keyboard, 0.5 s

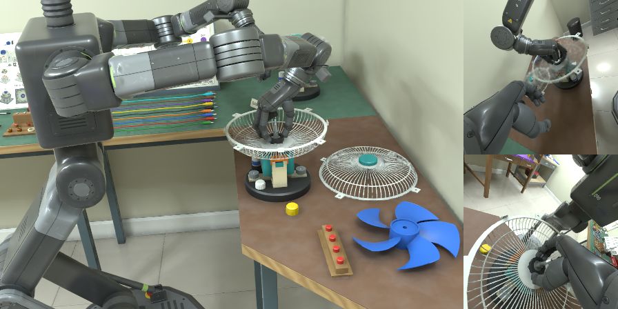R 72 541 1109, -1 100 -1, -96 -1 -29, 32, tips 15 23 124, 24 70 125, 6 70 125, -10 43 56, -22 42 51. L 36 460 1343, 0 100 0, -60 0 80, 37, tips 15 -21 124, 24 -72 125, 6 -73 125, -10 -40 66, -21 -39 60. Camera 688, -3 47 88, 100 7 0

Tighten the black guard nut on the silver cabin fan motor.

R> s1 e35 x15 L> s1
